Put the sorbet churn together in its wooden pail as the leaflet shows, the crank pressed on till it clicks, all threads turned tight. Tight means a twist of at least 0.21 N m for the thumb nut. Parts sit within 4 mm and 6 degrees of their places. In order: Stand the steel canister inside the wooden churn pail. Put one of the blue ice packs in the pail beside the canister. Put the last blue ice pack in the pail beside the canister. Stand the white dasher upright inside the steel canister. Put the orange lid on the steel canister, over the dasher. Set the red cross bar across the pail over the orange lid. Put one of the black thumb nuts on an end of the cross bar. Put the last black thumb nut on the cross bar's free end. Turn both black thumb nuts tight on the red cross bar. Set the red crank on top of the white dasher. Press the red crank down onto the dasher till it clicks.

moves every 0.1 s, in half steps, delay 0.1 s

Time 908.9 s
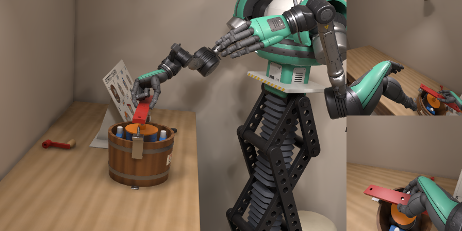C517 R482604604497578438400500505019t515523624i514570625m507545562r490543556l478542551e538584712 L540543542443564551570506571096t515512623i521394624m504394625r487393622l472396602e627579569

R500510500
R501506501
R501502501
hold
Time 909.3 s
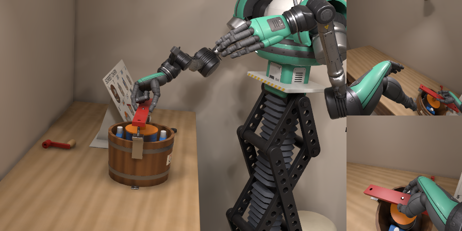C517 R482606604497578438400500505019t515523624i514570625m507545562r490543556l478542551e539584712 L540543542443564551570506571096t515512623i521394624m504394625r487393622l472396602e627579569

hold
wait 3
R501500501501498501500
hold
R500502503
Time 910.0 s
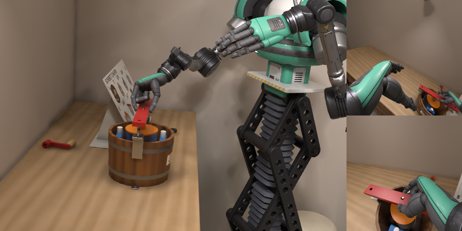C517 R482606604497579438400500504019t515523624i514570625m507545562r490543556l478542551e539584712 L540543542443564551570506571096t515512623i521394624m504394625r487393622l472396602e627579569

R500502503
R500506503
R501506501
R500508500
